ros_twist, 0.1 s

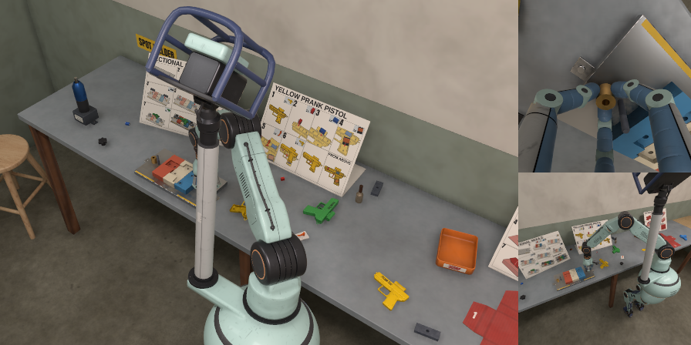R 263 506 33, 0 0 -100, -15 99 0, 16, tips 0 -15 146, 14 8 146, -14 8 146. Base. Camera -780 -473 1444, 59 42 -68, 58 -82 0

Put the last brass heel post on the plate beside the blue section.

twist: {linear: {x: 0.000, y: -0.003, z: -0.009}, angular: {x: 0.00, y: 0.00, z: 0.00}}
gripper: {position: 0.001}
thumb: {thumb_x: 0.000, thumb_y: 0.000, thumb_z: 0.000}
index: {index_x: 0.000, index_y: 0.000, index_z: 0.000}
middle: {middle_x: 0.000, middle_y: 0.000, middle_z: 0.000}
cmd_vel: {linear: {x: 0.000, y: 0.000}, angular: {z: 0.00}}
